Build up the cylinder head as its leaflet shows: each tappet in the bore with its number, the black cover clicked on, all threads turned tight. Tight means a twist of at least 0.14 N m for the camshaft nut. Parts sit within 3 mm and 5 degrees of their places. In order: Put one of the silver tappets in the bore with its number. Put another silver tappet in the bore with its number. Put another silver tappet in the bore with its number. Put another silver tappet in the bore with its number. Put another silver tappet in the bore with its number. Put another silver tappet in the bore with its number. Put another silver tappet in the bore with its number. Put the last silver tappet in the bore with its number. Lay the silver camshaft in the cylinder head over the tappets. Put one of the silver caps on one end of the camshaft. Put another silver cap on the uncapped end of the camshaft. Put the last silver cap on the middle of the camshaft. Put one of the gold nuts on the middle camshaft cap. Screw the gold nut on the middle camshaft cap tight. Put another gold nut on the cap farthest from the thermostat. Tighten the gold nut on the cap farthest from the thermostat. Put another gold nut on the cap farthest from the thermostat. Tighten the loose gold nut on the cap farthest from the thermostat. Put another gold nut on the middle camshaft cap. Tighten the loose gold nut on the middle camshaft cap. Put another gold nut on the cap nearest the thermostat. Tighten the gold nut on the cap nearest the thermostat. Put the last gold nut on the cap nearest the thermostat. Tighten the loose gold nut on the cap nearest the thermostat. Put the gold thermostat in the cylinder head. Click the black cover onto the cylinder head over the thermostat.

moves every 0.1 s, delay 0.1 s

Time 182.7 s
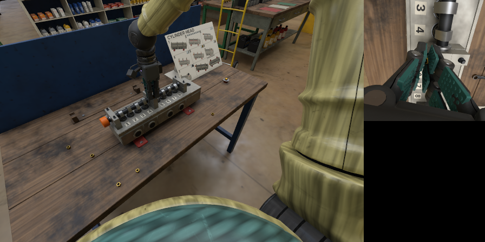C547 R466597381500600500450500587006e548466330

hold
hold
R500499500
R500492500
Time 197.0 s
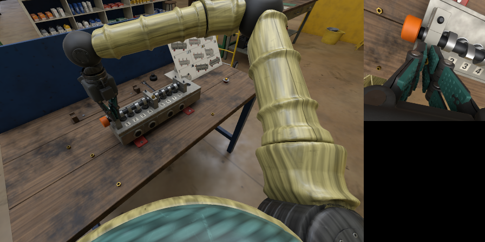C547 R433596351500600500576500566006e550523375

R500499500500553500500
R500499500500552500500e498481491
R500499499500552500500
R500499499500552500500e498479489
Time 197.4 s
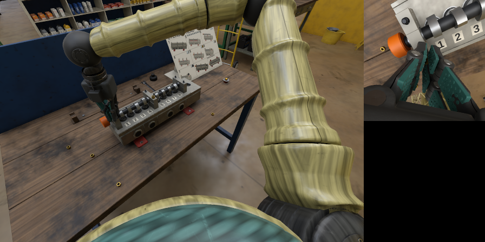C547 R433596351500600499600500491006e549515372

R500499499500552500500
R500499500500553501500e497478487
R500499500500554500500
R500499500500555500500e495476485
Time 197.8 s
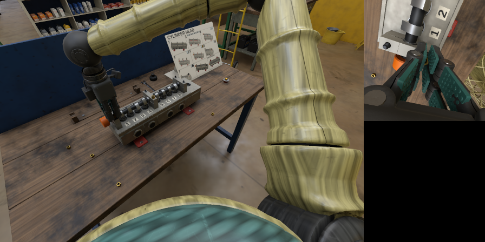C547 R433596351500600499563500422006e548505366

R500499499500555500500
R500499500500555501500e493474481
R500499499500555501500
R500499500500555501500e491473478
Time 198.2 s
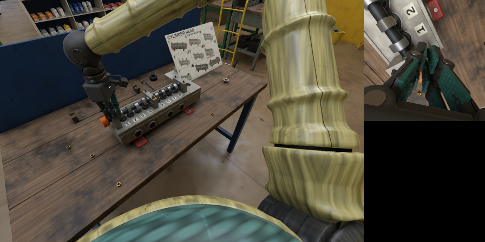C547 R433596351500600500474500403006e544491356

R500499499500556500500
R500499499500557500500e486471472
R500499499500558500500
R500499500500558501500e482470467
